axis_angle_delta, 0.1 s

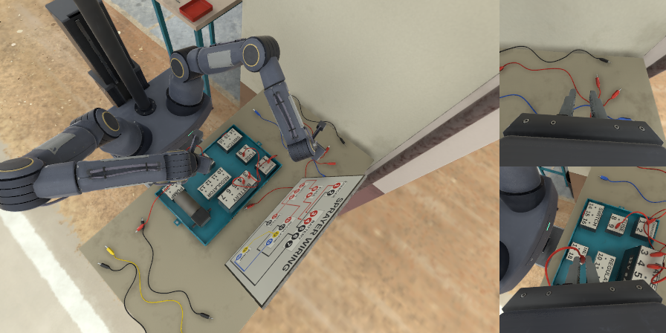R 364 -20 163, -22 44 -87, 90 44 -1, 10. L 603 349 98, 1 67 -74, 100 -1 0, 26. Base. Camera 689 -186 946, -22 31 -93, 73 68 5

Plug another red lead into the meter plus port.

right position: -2.8 2.6 -2.0; rotation: 0.73 0.29 -0.62 9.7; gripper: 0.0
left position: 0.0 0.0 0.0; rotation: -0.65 -0.69 -0.31 0.1
base: 0.0 0.0 0.0
